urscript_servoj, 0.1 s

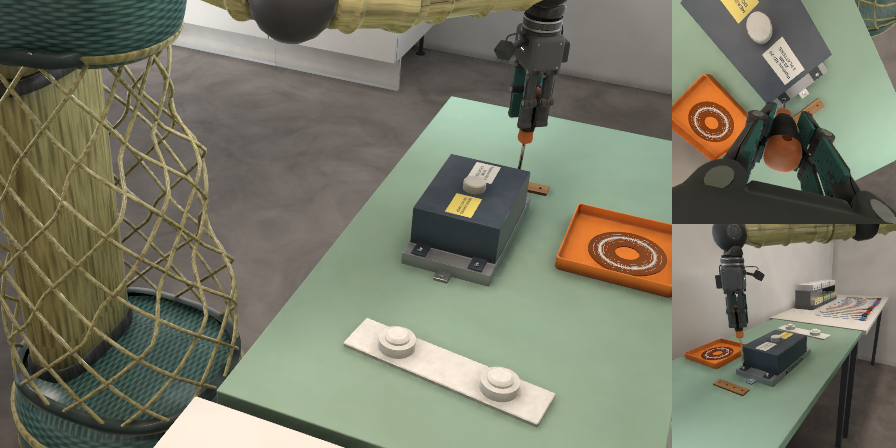R joints 84 14 87 76 -95 -84 27, 834 95 1012, 0 0 -100, -58 82 0, 30. Torso joints 805. Camera 1088 -1362 1701, -32 78 -54, 92 40 3
servoj([1.4651, 0.2441, 1.5131, 1.3266, -1.6508, -1.4617, 0.4733])
rq_move(186)
set_torso([0.805])

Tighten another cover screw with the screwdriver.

servoj([1.4721, 0.2421, 1.5008, 1.3249, -1.6398, -1.4537, 0.0287])
rq_move(207)
